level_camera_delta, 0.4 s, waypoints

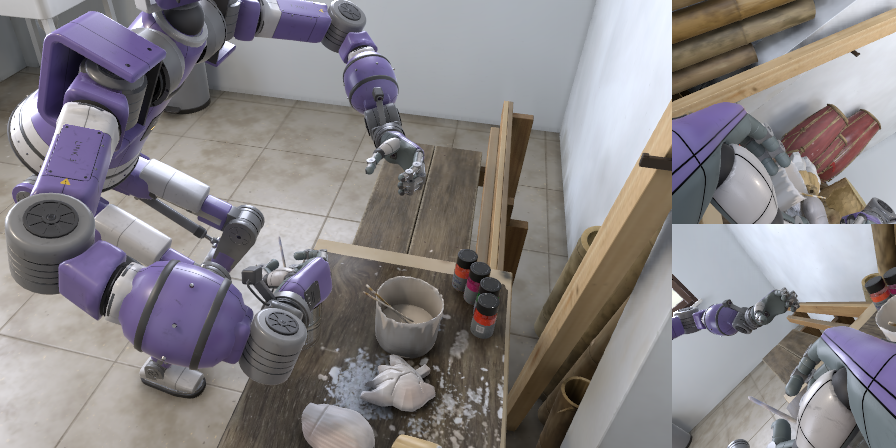R -82 597 653, -48 33 81, 87 5 50, 15, tips 17 26 107, 17 67 108, 7 44 72, -10 40 65. L 93 581 866, -50 0 -87, -87 0 50, 50, tips 15 -14 124, 21 -79 125, 4 -79 125, -12 -79 121. Camera 942, 0 63 78, 100 0 0

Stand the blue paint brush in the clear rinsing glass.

R514482478t500500500i500500500m500500501r500500500 L500500500500500500501t500500500i500501500m500500500r500500500
